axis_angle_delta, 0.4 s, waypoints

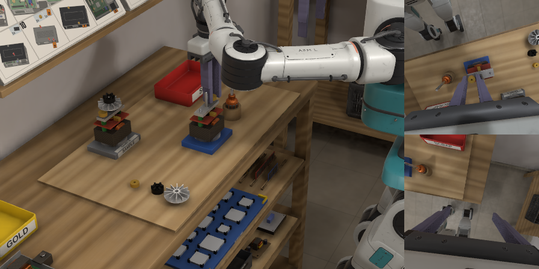R 355 -153 205, 0 0 -100, 0 -100 0, 128. L 484 203 128, 0 0 -100, 16 99 0, 26. Base. Camera -198 1517 955, 40 -74 -54, -89 -46 -3

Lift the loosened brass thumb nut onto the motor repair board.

right position: 0.0 0.0 0.0
left position: 0.0 0.0 0.0; rotation: -0.17 0.00 -0.98 2.6; gripper: 1.0
base: 0.0 0.0 0.0
